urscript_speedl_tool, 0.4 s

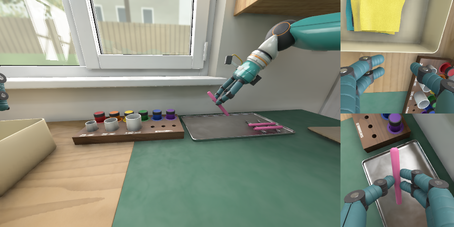R 181 112 408, -55 82 15, 25 -1 97, 7, tips 0 -13 145, 12 12 146, -12 11 147. L -329 70 183, -3 98 17, -20 -18 96, 42, tips 0 30 145, 12 -29 147, -12 -29 147. Base. Head -12 22. Camera 233, 0 37 93, 100 0 0

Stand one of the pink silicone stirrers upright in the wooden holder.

speedl(in_tool([0.092, -0.052, 0.060, -0.17, 0.47, 0.14]), a=5) # right
rq_move(255) # right
set_thumb([0.000, 0.000, 0.000]) # right
set_index([0.000, 0.000, 0.000]) # right
set_middle([0.000, 0.000, 0.000]) # right
speedl(in_tool([0.000, 0.000, 0.000, 0.00, 0.00, 0.00]), a=5) # left
rq_move(171) # left
set_thumb([0.000, 0.000, 0.000]) # left
set_index([0.000, 0.000, 0.000]) # left
set_middle([0.000, 0.000, 0.000]) # left
set_base([0.000, 0.000, 0.000])
set_head([0.00, 0.00])
